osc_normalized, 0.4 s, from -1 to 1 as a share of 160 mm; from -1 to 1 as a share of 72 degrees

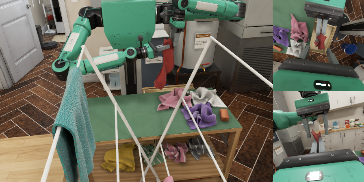R 361 189 1099, -10 98 14, 99 10 0, 4. L 356 224 1119, 1 -13 -99, -100 -8 0, 60. Base. Camera 1498 -81 1531, -85 7 -53, 10 99 -4

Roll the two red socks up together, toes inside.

[0.000, 0.000, 0.000, 0.000, 0.000, 0.000, 0.99, 0.006, -0.028, -0.146, 0.000, 0.000, 0.000, 0.23, 0.000, 0.000, 0.000]
